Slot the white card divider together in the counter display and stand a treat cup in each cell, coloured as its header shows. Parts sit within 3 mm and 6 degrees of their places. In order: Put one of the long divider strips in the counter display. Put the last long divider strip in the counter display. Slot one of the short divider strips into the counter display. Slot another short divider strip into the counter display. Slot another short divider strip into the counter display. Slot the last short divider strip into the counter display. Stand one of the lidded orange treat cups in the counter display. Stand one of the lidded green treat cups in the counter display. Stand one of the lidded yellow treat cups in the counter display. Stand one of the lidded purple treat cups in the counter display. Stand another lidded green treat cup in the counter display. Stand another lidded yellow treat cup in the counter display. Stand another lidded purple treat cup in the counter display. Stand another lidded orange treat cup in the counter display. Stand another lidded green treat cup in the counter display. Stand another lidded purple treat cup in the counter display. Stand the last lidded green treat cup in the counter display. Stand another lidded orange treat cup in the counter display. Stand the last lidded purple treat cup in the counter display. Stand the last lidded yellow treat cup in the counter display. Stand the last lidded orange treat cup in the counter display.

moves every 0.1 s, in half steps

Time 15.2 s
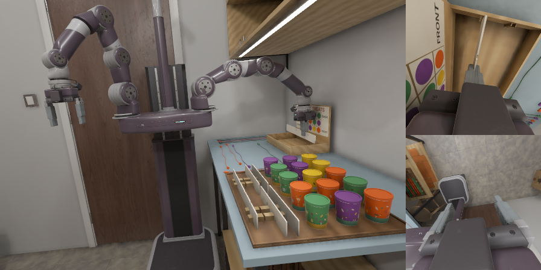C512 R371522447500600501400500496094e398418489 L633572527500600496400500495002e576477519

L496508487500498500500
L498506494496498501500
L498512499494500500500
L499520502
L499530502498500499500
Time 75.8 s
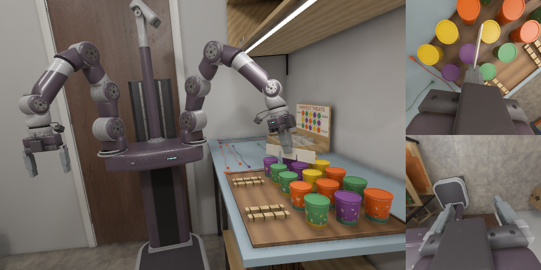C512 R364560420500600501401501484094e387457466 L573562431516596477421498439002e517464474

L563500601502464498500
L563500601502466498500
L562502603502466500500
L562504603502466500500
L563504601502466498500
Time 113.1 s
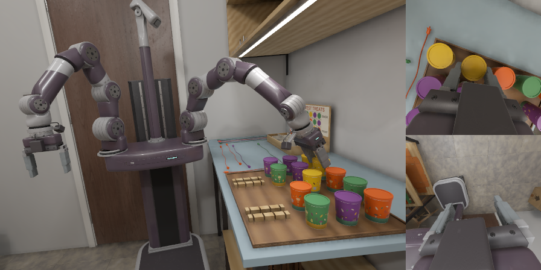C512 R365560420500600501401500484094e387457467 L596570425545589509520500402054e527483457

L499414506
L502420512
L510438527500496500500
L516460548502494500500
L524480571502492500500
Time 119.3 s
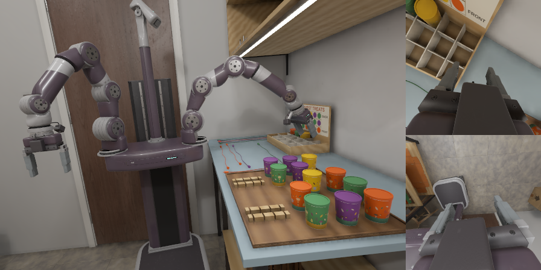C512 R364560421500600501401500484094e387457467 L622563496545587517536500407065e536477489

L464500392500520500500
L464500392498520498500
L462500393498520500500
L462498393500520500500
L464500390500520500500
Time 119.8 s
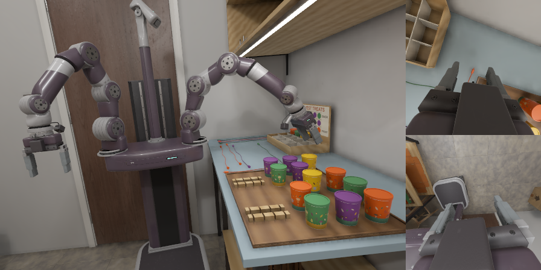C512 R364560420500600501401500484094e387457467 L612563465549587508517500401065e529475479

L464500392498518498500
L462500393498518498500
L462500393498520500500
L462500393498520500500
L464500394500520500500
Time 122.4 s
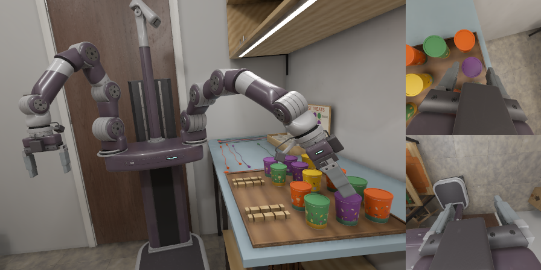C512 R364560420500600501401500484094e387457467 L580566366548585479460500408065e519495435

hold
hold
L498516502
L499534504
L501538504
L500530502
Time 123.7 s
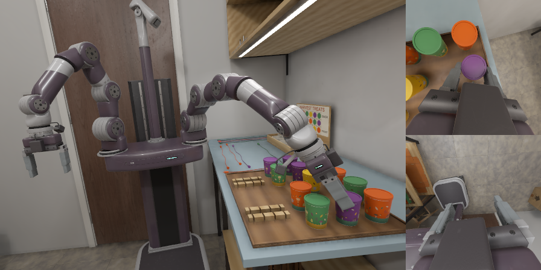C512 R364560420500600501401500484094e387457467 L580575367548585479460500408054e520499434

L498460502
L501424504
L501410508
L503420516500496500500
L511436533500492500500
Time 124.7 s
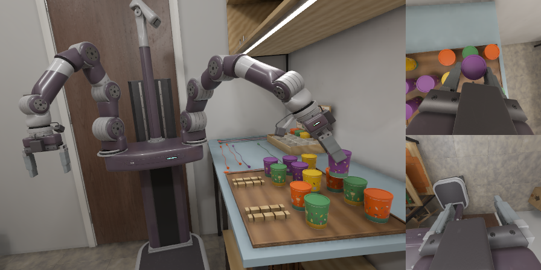C512 R364560420500600501401500484094e387457467 L588553389551585487475500403054e519481449

L539500611500478500500
L537498612502478500500
L537498612502478500500
L537498612500478500500
L537500612500478500500
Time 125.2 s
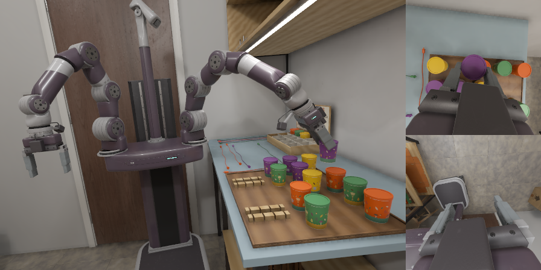C512 R364560420500600501401501484094e387457467 L598554419552585497494500400054e521475462

L537498612502478500500
L537498612502478500500
L536498610502478500500
L536498610500478500500
L537498612500478500500
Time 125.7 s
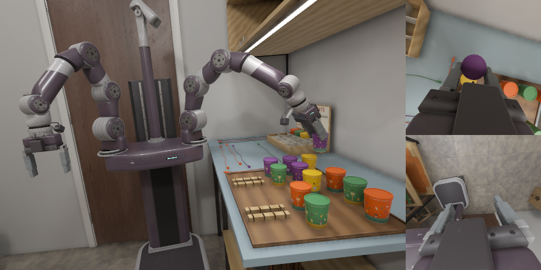C512 R364560420500600501401501484094e387457467 L607554448552585507514500401054e524473473

L537498612502478500500
L537498612502478500500
L537500612502478498500
L537500612502478498500
L536498610502478500500
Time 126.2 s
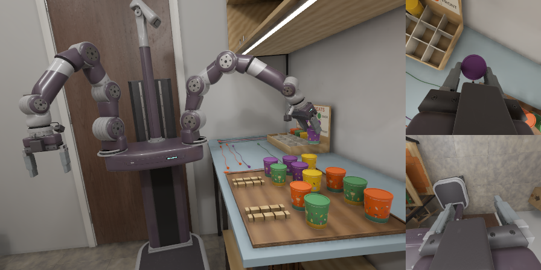C512 R364560420500600501401501484094e387457467 L617554477549585517533500406054e529473482

L536498610500478500500
L540504609500480500500
L544508606502480498500
L548514604502480498500
L551518599502480498500
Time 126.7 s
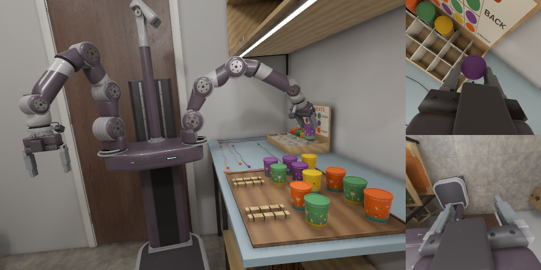C512 R364560421500600501401501484094e387457467 L628556505545585526550500413054e539479492

L549522589502484500500
L547520577502488500500
L535516555
L524510535
L511502514
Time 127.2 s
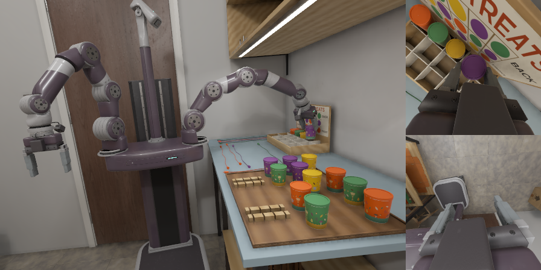C512 R365560421500600501401500484094e387457467 L639561523542586530558500418054e549490499

hold
L500498500
hold
L500502500
L501524504500500498500
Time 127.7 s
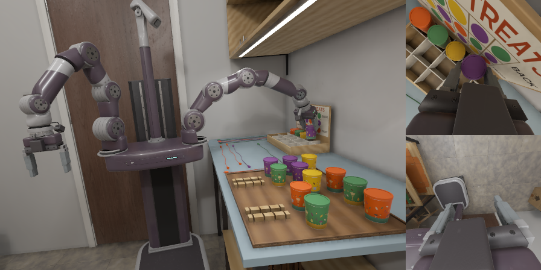C512 R364560421500600501401500484094e387457467 L640561523543585530557500418054e550490499

L503546506
L503550504
L502540502
L500526502
L500514502
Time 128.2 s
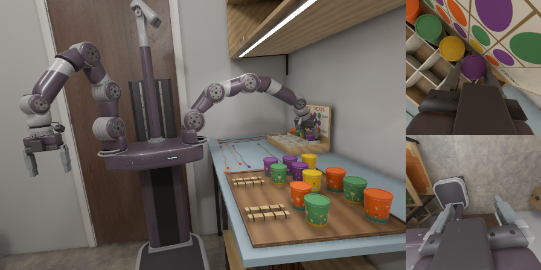C512 R365560421500600501401500484094e387457467 L641573524543585530558500418054e553496500

L498508500
L498506500500498500506
hold
L498502498500500500500
hold
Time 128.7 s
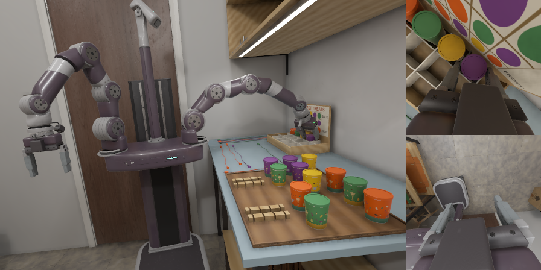C512 R364560421500600501401500484094e387457467 L641575525543585531558500419060e553497500

hold
hold
L500498500
hold
hold
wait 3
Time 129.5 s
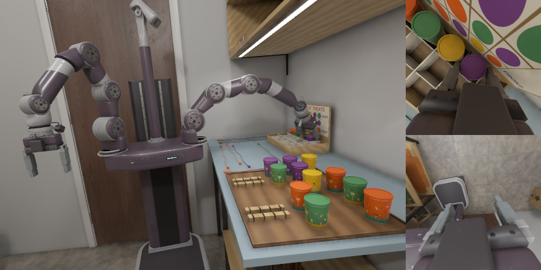C512 R364560421500600501401500484094e387457467 L641575524543585531558500419060e553497500

L496496499
hold
hold
hold
L486468490
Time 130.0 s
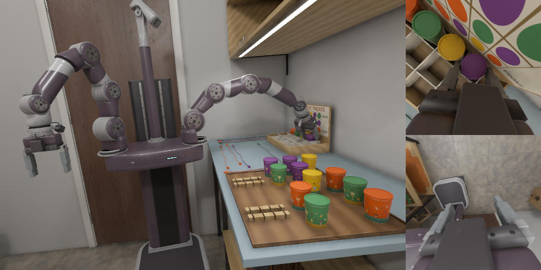C512 R364560421500600501401500484094e387457467 L640574524543585531558500419060e553497500

L472440476
L464438451500506500500
L461458425500512502500
L466478404500516502500
L468494392500520500500
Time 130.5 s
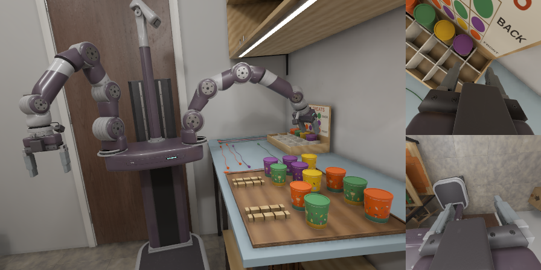C512 R364560421500600501401500484094e387457467 L632563506546585527550500413060e544485493

L467500386498522500500
L465498386498522502505
L467498386500522502500
L467500386500522500500
L467502386498522500500
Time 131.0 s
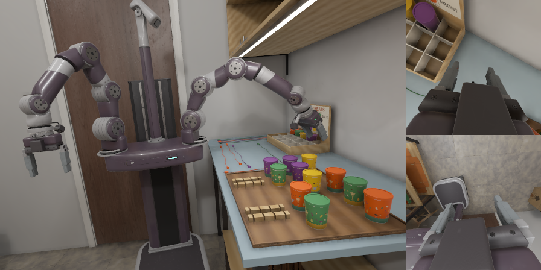C512 R364560420500600501401500484094e387457467 L624563476550585517532500405065e537481482

L465500386498522500500
L465500386500522502500
L467500386500522502500
L467500386498524500500
L465500384498524500500
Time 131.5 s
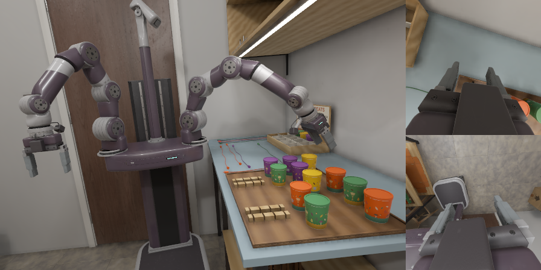C512 R364560420500600501401500484094e387457467 L615564446553585507512501401065e532480471

L465498386498522500500
L467498386498522500500
L465500386500522500500
L465500386500522500500
L465500386498522500500
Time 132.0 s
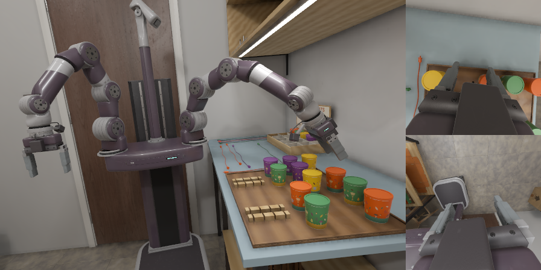C512 R364560420500600501401500484094e387457467 L608564419553585498495501400065e529483459

L465500388498524500500
L465500388498524500500
L466502392500520500500
L471506410500514500500
L479512433
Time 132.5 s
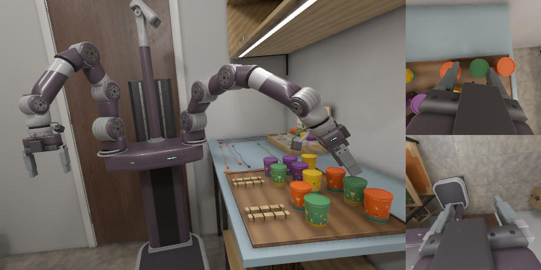C512 R364560420500600501401500484094e387457467 L599565389551585489477501403065e527491446

L488508463
hold
hold
hold
hold
hold
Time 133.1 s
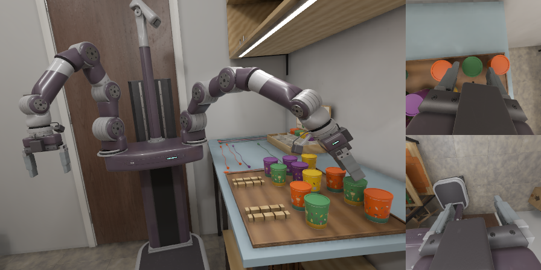C512 R364560420500600501401500484094e387457467 L598566386551585488477501403065e527493443

L500498502
L501498504
hold
hold
hold
L500516502498500500500
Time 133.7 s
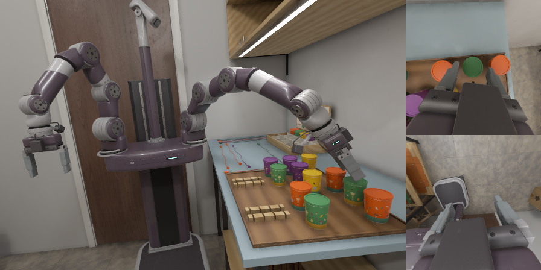C512 R364560420500600501401500484094e387457467 L598566386551585488477500403065e527493443

L500534502
L500536502
L498528500
L498518500
L498508502500500500487
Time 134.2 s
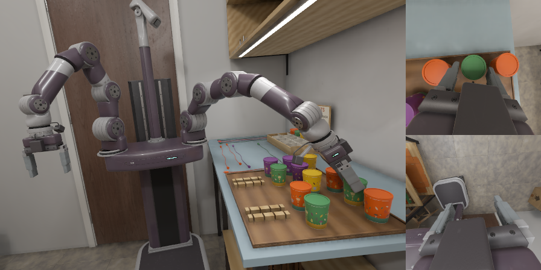C512 R364560420500600501401500484094e387457467 L598575386551585488477500403065e529497442

hold
hold
hold
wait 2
L498462500
L498426502
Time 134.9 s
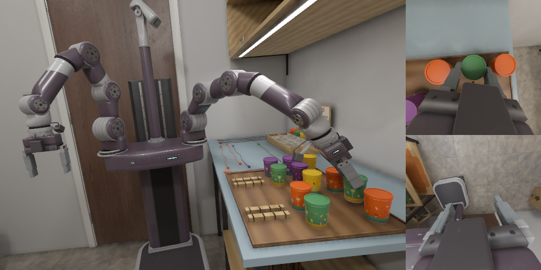C512 R364560420500600501401500484094e387457467 L598572386551585488477500403054e528496442

L499410506
L502418514500498500500
L509438533500494500500
L519462554500488500500
L525484577500484500500
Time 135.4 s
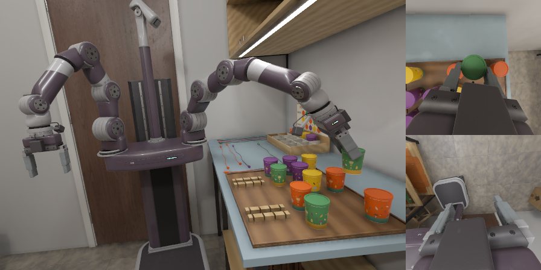C512 R364560420500600501401500484094e387457467 L601554394552585490482500402054e527486448

L532496596500480500500
L536502606500478500500
L534502608500478500500
L534504608502476500500
L534504608502476500500
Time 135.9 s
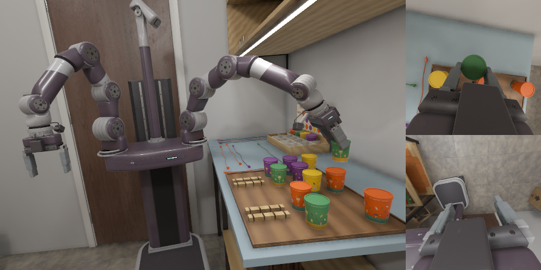C512 R364560420500600501401500484094e387457467 L611555422552585501503500400054e529481459

L534502608500478500500
L534502610500478500500
L534502610502476500500
L534504608502476500500
L534504608502476500500
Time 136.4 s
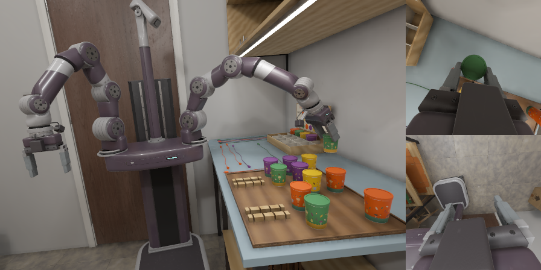C512 R364560420500600501401501484094e387457467 L620557451551585512523500403054e533480470

L534504608502478500500
L534504608500478500500
L534502608500476498500
L534502608502476498500
L532502608502478500500
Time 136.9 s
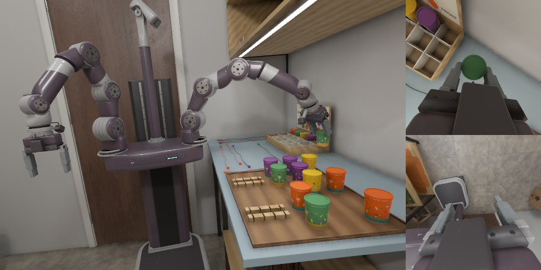C512 R364560420500600501401501484094e387457467 L629558480547585522543500410054e539482480

L534502608502478500500
L534504606502478500500
L532506594502482498500
L530508582500486498500
L526508559
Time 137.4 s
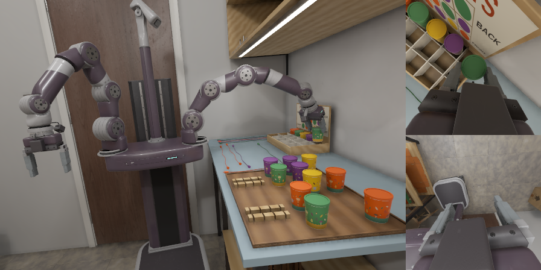C512 R364560421500600501401500484094e387457467 L638561505543586530557500418054e547488490

L520508533
L510502513
L503498504502498500500
hold
hold
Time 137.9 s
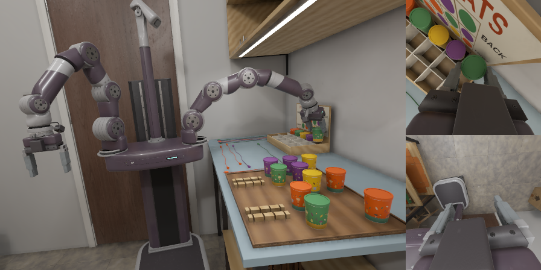C512 R364560420500600501401500484094e387457467 L640561508542585531558500419054e550491492

hold
hold
L498498498
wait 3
L498522502500502498500
L501544504
